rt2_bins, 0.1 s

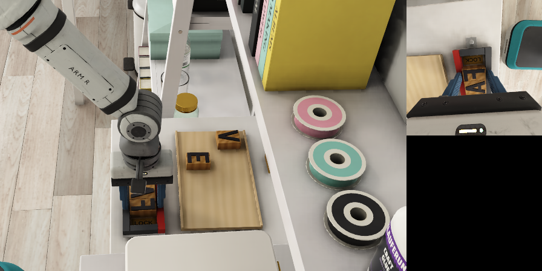R 587 6 36, 1 0 -100, -99 -11 -1, 57. Camera 654 -685 893, 4 72 -70, 100 0 6

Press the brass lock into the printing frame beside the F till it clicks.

0 128 128 132 128 128 128 105
